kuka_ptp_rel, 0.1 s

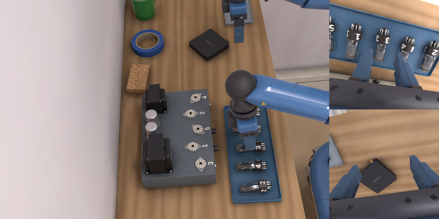R joints 10 15 99 0 -114 -10, 508 -289 117, 0 0 -100, 0 100 0, 94. L joints -13 20 85 1 -110 15, 519 110 80, -10 0 -99, -3 100 1, 42. Torso joints 723. Camera 635 886 1217, 8 -62 -78, -99 2 -11

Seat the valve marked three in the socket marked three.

R: PTP_REL {A1 0.01, A2 -0.03, A3 0.06, A4 0.01, A5 -0.02, A6 -0.01}
L: PTP_REL {A1 0.04, A2 1.73, A3 -3.84, A4 0.61, A5 -0.54, A6 0.16}
